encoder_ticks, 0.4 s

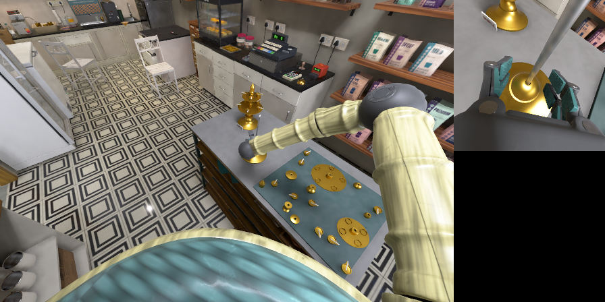R joints 100 -1 44 94 36 61 128, 826 147 932, 79 1 -61, 1 -100 0, 71. Torso joints 799. Base. Camera 123 30 1646, 62 26 -74, 39 -92 0
3190,2040,2550,3122,2462,2744,3502,71,799,0,0,2048

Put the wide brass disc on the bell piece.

3202,2045,2556,3154,2463,2763,3510,71,799,0,0,2048
